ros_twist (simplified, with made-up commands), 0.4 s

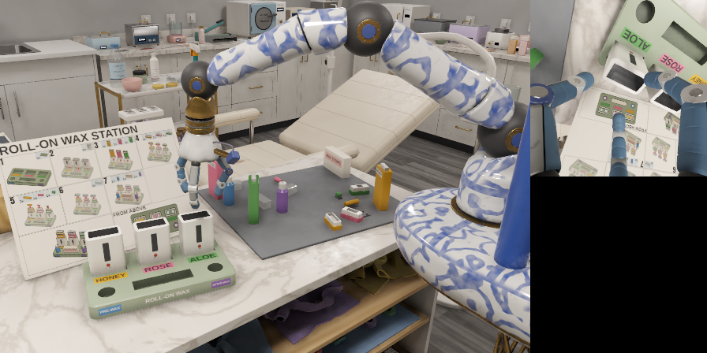R 480 441 173, 9 0 -100, 22 97 2, 66, tips 0 -41 146, 36 21 147, -35 21 147. Base. Camera -364 899 622, 73 -55 -39, -60 -80 1

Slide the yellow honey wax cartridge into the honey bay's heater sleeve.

twist: {linear: {x: -0.013, y: -0.087, z: 0.001}, angular: {x: 0.00, y: 0.02, z: -0.30}}
gripper: {position: 0.056}
thumb: {thumb_x: 0.000, thumb_y: 0.013, thumb_z: 0.000}
index: {index_x: -0.010, index_y: -0.007, index_z: 0.000}
middle: {middle_x: 0.010, middle_y: -0.007, middle_z: 0.000}
cmd_vel: {linear: {x: 0.000, y: 0.000}, angular: {z: 0.000}}
